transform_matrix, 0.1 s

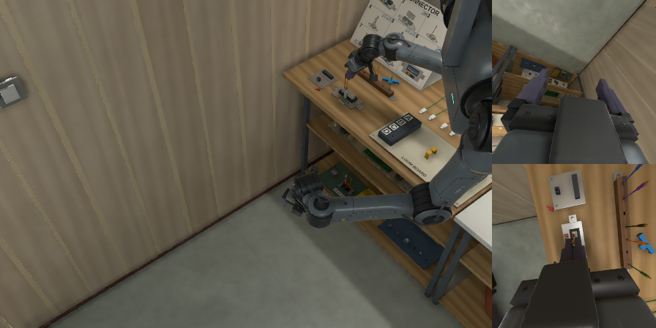R 290 -567 119, 28 -31 -91, -74 -67 0, 5. L 446 103 136, 10 -28 -95, 90 -39 21, 94. Base. Camera 424 1053 1496, 12 -63 -76, -99 -12 -6
right matrix: 0.611 -0.741 0.278 0.290 -0.673 -0.671 -0.311 -0.567 0.417 0.003 -0.909 0.119; gripper: 0.005
left matrix: 0.434 0.895 0.099 0.446 0.875 -0.393 -0.283 0.103 -0.214 0.210 -0.954 0.136; gripper: 0.094
base: 0.000 0.000 0.000

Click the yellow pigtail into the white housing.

right matrix: 0.611 -0.742 0.277 0.290 -0.673 -0.671 -0.312 -0.567 0.417 0.004 -0.909 0.113; gripper: 0.000
